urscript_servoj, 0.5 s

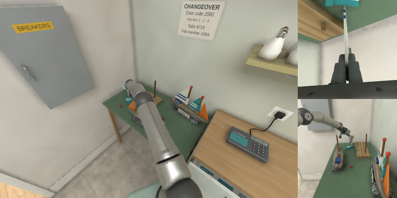R joints -3 71 -2 44 1 15 1, 925 28 971, 77 2 -64, -2 100 0, 4. Torso joints 588. Head -19 41. Camera 12 123 1607, 71 -24 -66, -32 -95 0
servoj([-0.0449, 1.2314, -0.0289, 0.7681, 0.0218, 0.2637, 0.0107])
rq_move(245)
set_torso([0.588])
set_head([-0.3246, 0.7202])

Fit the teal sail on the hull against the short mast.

servoj([-0.0514, 1.1753, -0.0322, 0.8471, 0.0221, 0.3014, 0.0154])
rq_move(255)
set_head([-0.3263, 0.7204])
